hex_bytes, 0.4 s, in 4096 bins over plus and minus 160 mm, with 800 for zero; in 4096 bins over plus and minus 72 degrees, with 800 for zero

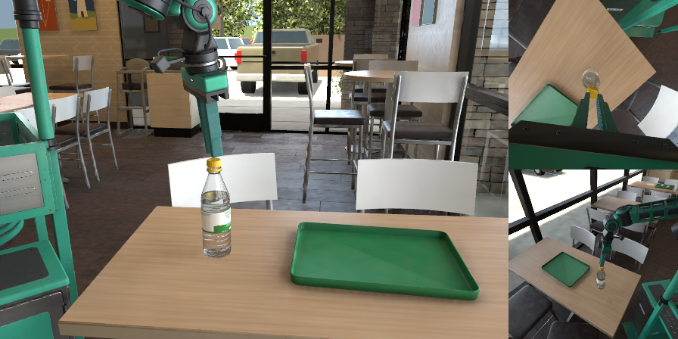R -86 219 855, 9 98 16, -46 -10 88, 16. Camera 1212, 0 30 96, 100 1 0

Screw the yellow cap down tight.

80580080580A87132BDEF
